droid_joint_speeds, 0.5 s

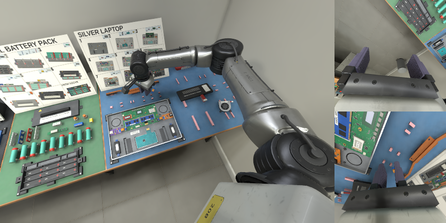R joints 79 47 -89 92 83 -83 -54, 560 -277 76, 0 2 -100, 99 17 0, 22. L joints 125 60 -112 93 107 -98 31, 511 403 334, 0 0 -100, 0 -100 0, 94. Torso joints 302. Base. Head -48 62. Camera 203 -48 612, 31 -35 -88, -74 -67 0

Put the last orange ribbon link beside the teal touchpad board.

[-0.02, 0.08, -0.09, -0.21, 0.01, 0.13, -0.60, 0.77, 0.00, 0.00, 0.00, 0.00, 0.00, 0.00, 0.00, 0.00, -0.003, 0.000, 0.000, 0.000, 0.00, 0.00]
